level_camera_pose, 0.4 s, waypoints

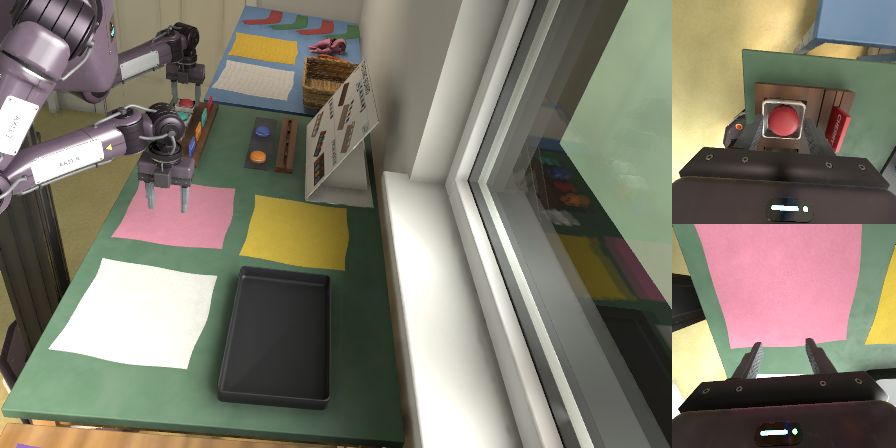R -266 760 967, -1 100 0, 100 1 1, 61. L -358 803 1573, 0 100 0, 100 0 0, 58. Base. Camera 846, 10 61 78, 99 -16 0
R434690492499600500600501501061 L410701643500600500600500500058 B500500500

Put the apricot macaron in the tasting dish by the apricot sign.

L413691641500600500600500500061
